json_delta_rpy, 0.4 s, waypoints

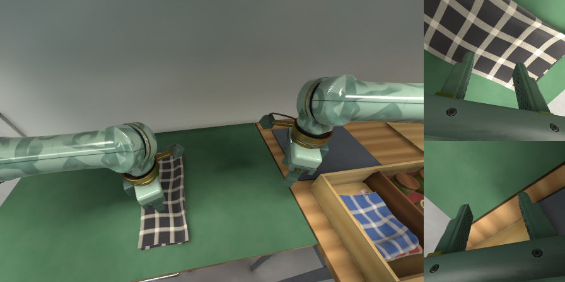R 385 -248 129, 0 0 -100, 91 -42 0, 57. L 402 94 70, 3 0 -100, -96 -28 -3, 48. Base. Head -10 46. Camera 180 -14 492, 68 -12 -72, -17 -98 0

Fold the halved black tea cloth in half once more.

{"right": {"position": {"x": 49.4, "y": 126.2, "z": -6.0}, "rotation": {"roll": 0.6, "pitch": 0.0, "yaw": 24.2}}, "left": {"position": {"x": -67.4, "y": -5.5, "z": -8.3}, "rotation": {"roll": 0.5, "pitch": -1.3, "yaw": -16.1}, "grip": 0.47}, "base": {"forward": 0.0, "left": 0.1, "turn_left": 0.0}}
